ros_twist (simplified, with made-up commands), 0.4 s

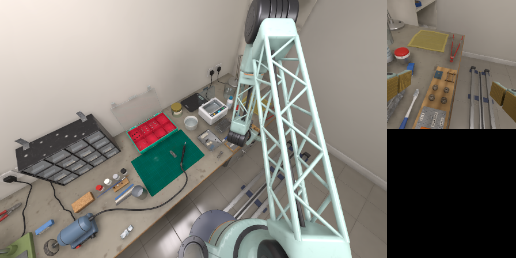R 721 36 919, 72 -33 -61, -42 -91 0, 176. Base. Camera 47 234 1758, 53 19 -83, 34 -94 0

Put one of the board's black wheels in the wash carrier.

twist: {linear: {x: 0.009, y: 0.007, z: -0.072}, angular: {x: 0.00, y: 0.00, z: -0.02}}
gripper: {position: 0.123}
cmd_vel: {linear: {x: 0.000, y: 0.000}, angular: {z: 0.000}}
